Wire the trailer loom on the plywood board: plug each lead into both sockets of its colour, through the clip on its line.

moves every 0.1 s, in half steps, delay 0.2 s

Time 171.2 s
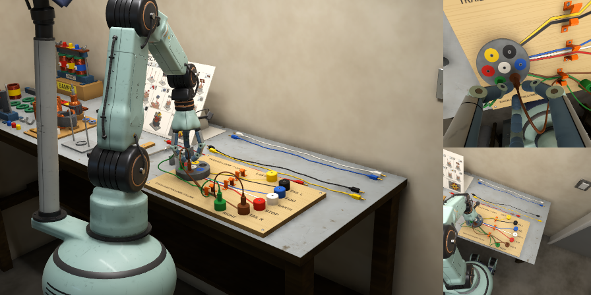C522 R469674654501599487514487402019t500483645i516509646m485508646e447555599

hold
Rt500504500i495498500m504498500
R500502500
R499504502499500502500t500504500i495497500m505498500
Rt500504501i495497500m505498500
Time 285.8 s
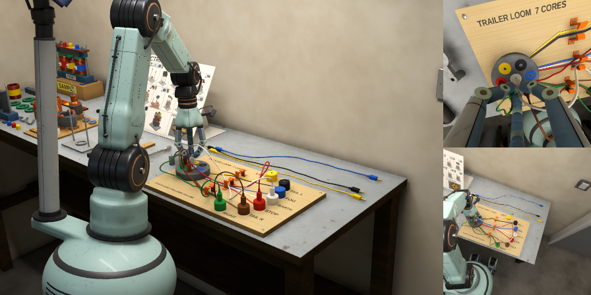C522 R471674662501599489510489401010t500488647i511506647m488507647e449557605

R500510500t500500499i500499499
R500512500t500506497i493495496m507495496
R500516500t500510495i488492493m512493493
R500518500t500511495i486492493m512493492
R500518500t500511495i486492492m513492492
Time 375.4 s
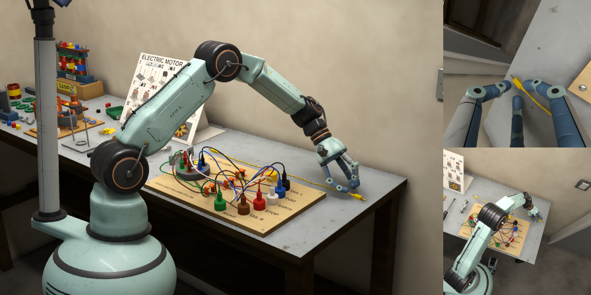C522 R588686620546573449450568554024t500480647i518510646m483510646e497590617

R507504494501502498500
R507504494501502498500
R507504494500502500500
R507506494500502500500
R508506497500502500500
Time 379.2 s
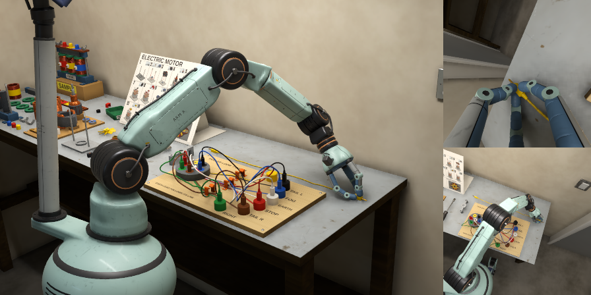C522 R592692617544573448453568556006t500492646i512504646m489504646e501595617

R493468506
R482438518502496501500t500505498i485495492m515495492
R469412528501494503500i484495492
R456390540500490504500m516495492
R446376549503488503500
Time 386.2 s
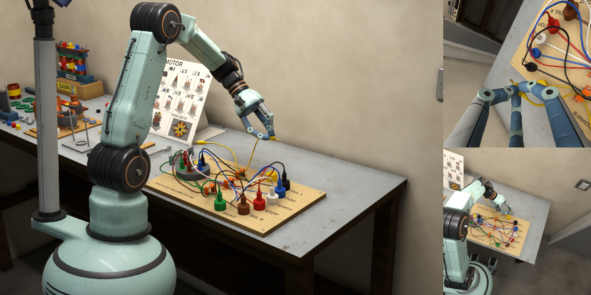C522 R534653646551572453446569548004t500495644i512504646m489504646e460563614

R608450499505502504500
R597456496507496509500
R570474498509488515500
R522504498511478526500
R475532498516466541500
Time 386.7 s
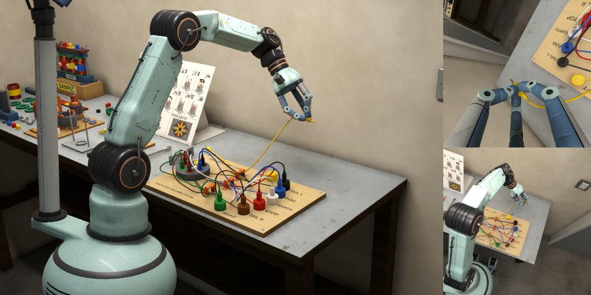C522 R560640646544578456441562552004t500495644i512504646m489504646e471569615

R441550497521458545500
R424562497524458547500
R422566496527462550500
R431566496528470553500
R448558494527484567500
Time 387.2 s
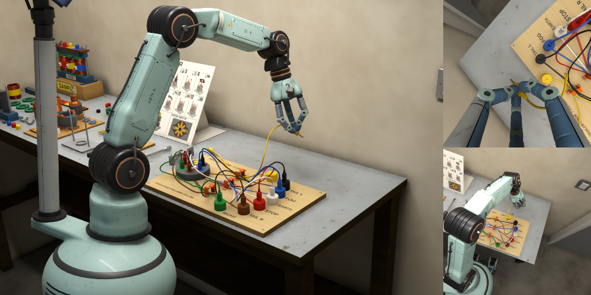C522 R546654646515598486407519531004t500495644i512504646m489504646e470564607

R466552493524494583500
R483550493526498590500
R494546493529498583500
R497544492523500559500
R496540494513500531500
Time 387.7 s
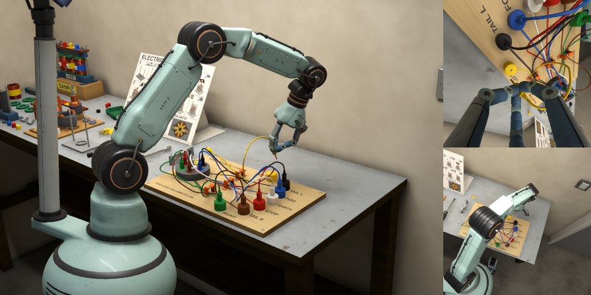C522 R536666646453588507414453521004t500495644i512504646m489504646e488575608

R494532498505500515500
R498522499
hold
R500504500
hold
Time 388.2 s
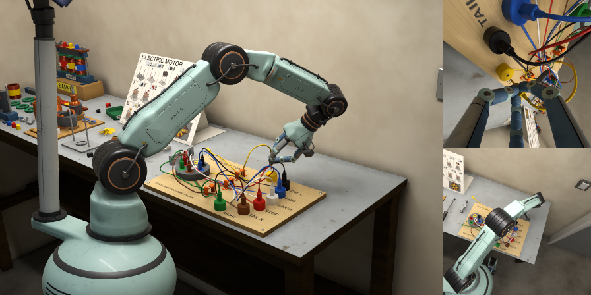C522 R535674645435575515427434516004t500495644i512504646m489504646e502589608

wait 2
R503504499
R503508497
R503510499
R500510500
R500510500
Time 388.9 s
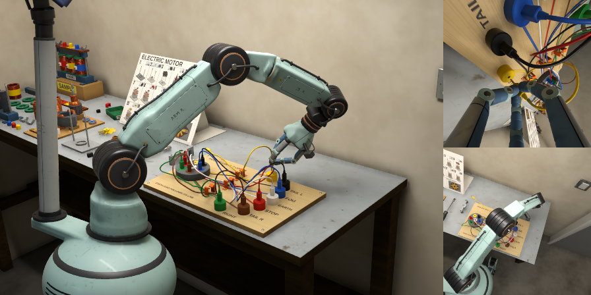C522 R536675645435575515427434516004t500495644i512504646m489504646e503590608

R500510500
R500512500
R500512500
R500512500
R500514500
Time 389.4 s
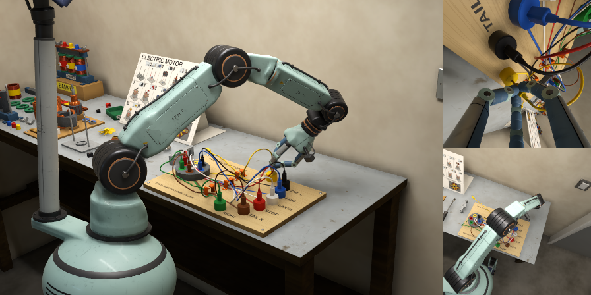C522 R536678645435575515427434516004t500496644i512504646m489505646e503592609

R498512499
hold
hold
R500500500499498497500t500504498i487494493m512494493
R500496500498498495500t500501499i495498497m505497497
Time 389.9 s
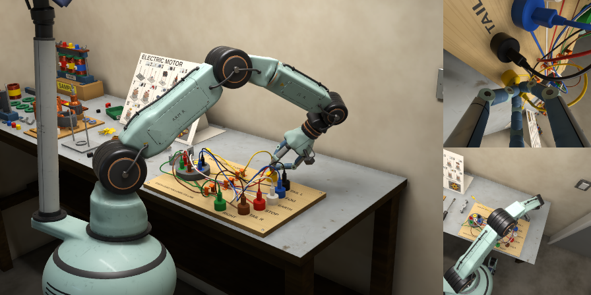C522 R536680645435575515427434516003t500496644i512505646m489505646e504592609

R497488501497500486500t500499500i501500500m500501500
R496482500495500474500t500498500i502502500m498502500
R491478501491500464500t500496500i504503500m497503500
R488478502489500457500t500490501i506506500m494505500
R488480504489500452500t500489502i504504501m495504500
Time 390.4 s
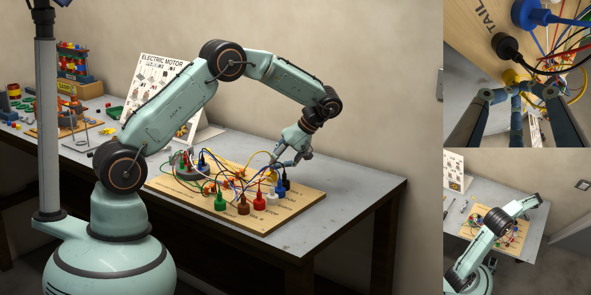C522 R535677645447584512418446517007t500494644i514505646m487506647e495582608

R488482504489500452500t500491502i501502501m498502500
R490488504491500459500
R492492503494500467500t500497501i499500500
R495498502496500483500
R499500502498500495500
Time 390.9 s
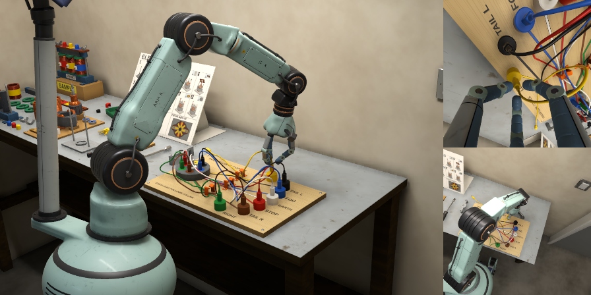C522 R533674645482598504404482521022t500483646i517509647m483509646e479568607

hold
R500500500
hold
hold
R499502497t500505500i495498500m504498500
R497506497
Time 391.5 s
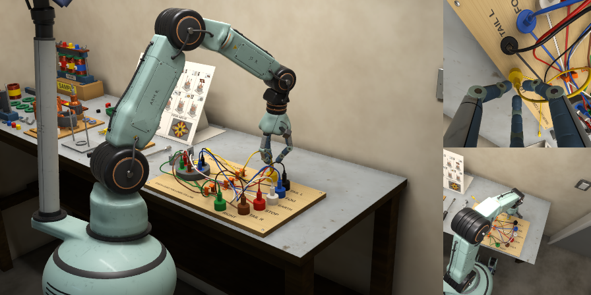C522 R533673646490599502403490521022t500481647i517509647m483509646e475566606

Rt500505500i495498500m504498500
Rt500505500i495497500m504498500
R500502500t500505500i495497500m504498500
R500504500t500505500i495497500m504498500
R500506500t500505500i495497500m505498500
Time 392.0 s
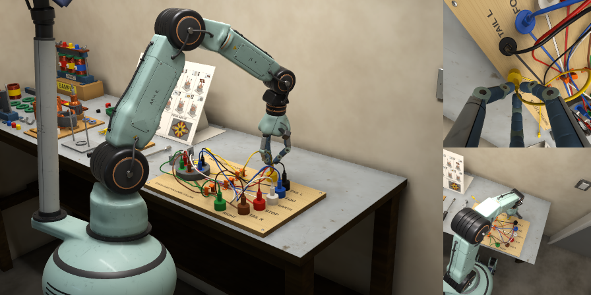C522 R533674645490599502403490521010t500488647i511507647m488507647e475566606

R500508500t500499500i495497500m505498500
R500512500t500502499i496497498m503498499
R499516502t500507496i490494494m509495495
R501520503t500512494i486492490m514492491
R502522501t500513494i484491490m515492491
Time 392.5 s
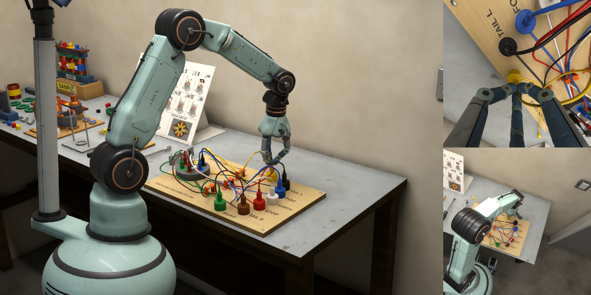C522 R533675645490599502403490521004t500490647i508504648m490505647e475566607

hold
hold
hold
R500504500t500509495i487492492m513493492
R498494499t500501498i496497496m505497496
R498484499t500491500i506503499m495503499
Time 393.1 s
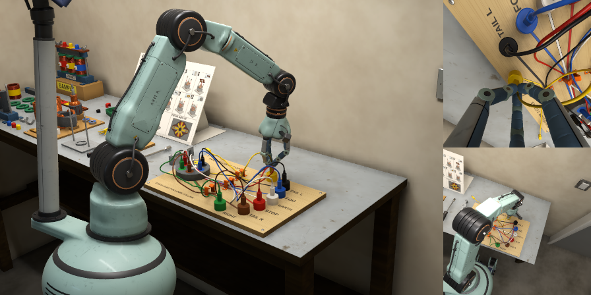C522 R533676645490599503403489521002t500492646i507505647m491505647e476567607

R500472500t500488500i510506500m492505500
R501458498t500488501i512507501m491506501
R499450497t500494501i508505501m494504501
R497432501500504500500t500498500i503502500
R496420505502508501500
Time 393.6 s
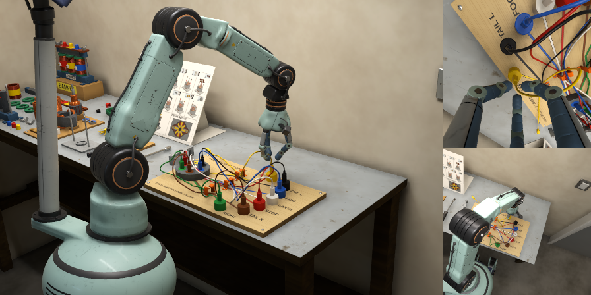C522 R533669645490599502403490521022t500480647i516509647m484510647e474565605

R489424511506524502500
R481436520509542506500
R469452535511564509500
R460468544516582515500
R456478549518590520500
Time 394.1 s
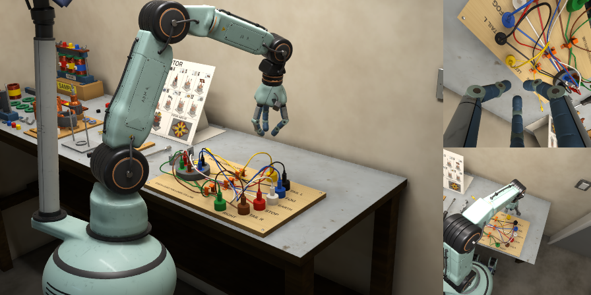C522 R529650649489599510411486543025t500480646i518510646m482510647e466560601

R454484550515592526500
R453492552512594533500
R455502553512590539500
R453514557509590547500
R453522557503590551500
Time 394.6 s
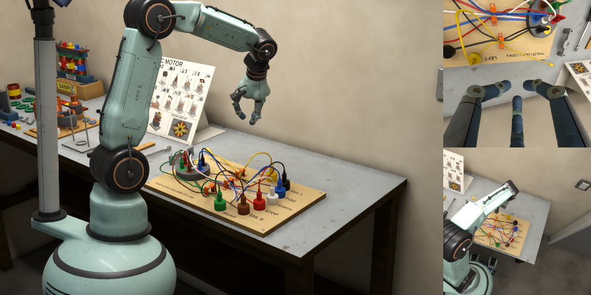C522 R517645663485593533480464591025t500480646i518510646m482510647e458557597

R453524558500590554500
R453524558498586558500
R453526557497586561500
R458530556494584562500
R460536555489584565500
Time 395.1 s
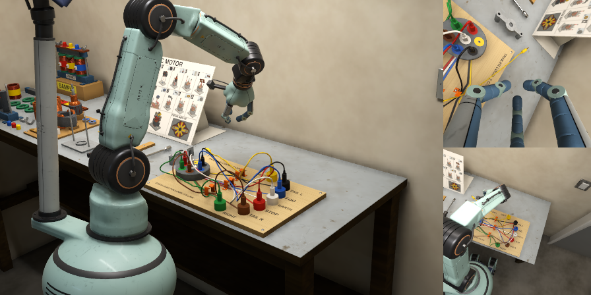C522 R503651679476583550569478569025t500480646i518510646m482510647e458557600

R464542550486580568500
R466548547482582570500
R469552546480582570500
R468554547478582571500
R471554544477578568500
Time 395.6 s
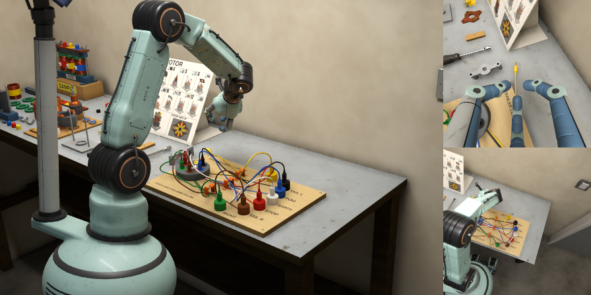C522 R493661694470574560592540497025t500480646i518510646m482510647e462561607

R475554541477570562500
R478550534482558551500
R482548527488540536500
R490546520494520519500
R495542513497508507500
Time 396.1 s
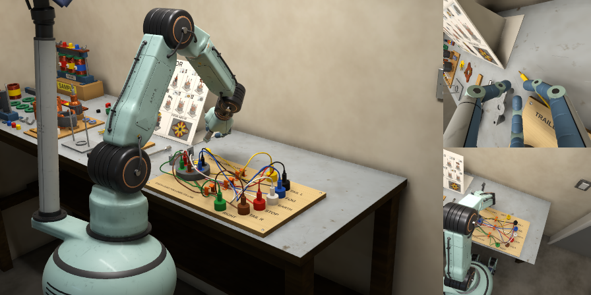C522 R485676705469570564537571440025t500480646i518510646m482510647e467568617

R496538509
R495528507
R497516503
R500508500
hold
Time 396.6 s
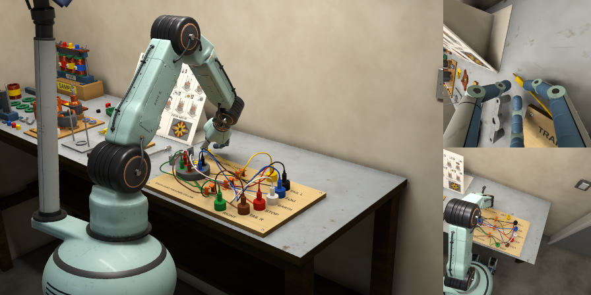C522 R484685708469570565529572437025t500480646i518510646m482510647e470573624

R500500500
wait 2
R498502504
R497504507
R496506509500502500500
R495506511
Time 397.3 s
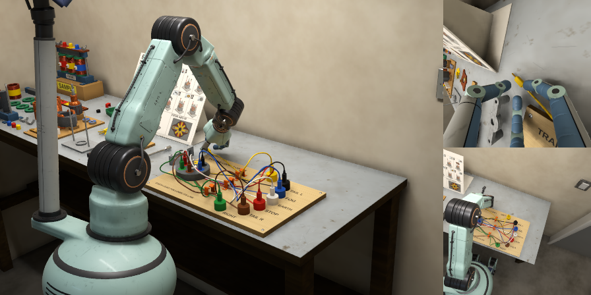C522 R483686709469570565529572437025t500480646i518510646m482510647e471574625

R496504509
R496504509
R496506509503502499500
R496506509
R496506509
